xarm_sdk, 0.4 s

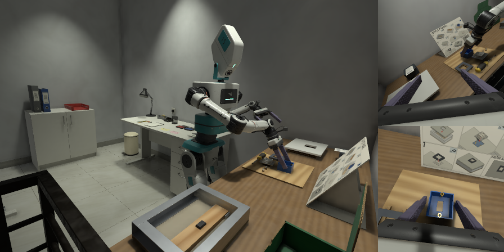R 529 78 846, 56 4 -83, 7 -100 0, 92. L 309 406 1014, 85 -33 -42, -45 -86 -23, 128. Base. Camera 797 -1096 1296, -65 72 -23, 73 68 4
right.set_servo_cartesian([529.3, 78.4, 846.4, 179.8, -34.0, 4.0])
right.set_gripper_position(609)
left.set_servo_cartesian([309.3, 405.9, 1013.9, -151.3, -61.3, -53.1])
left.set_gripper_position(850)
base.move(0.0, 0.0, 0.0)

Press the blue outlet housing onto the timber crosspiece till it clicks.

right.set_servo_cartesian([529.1, 78.6, 846.5, 179.8, -34.0, 4.0])
right.set_gripper_position(343)
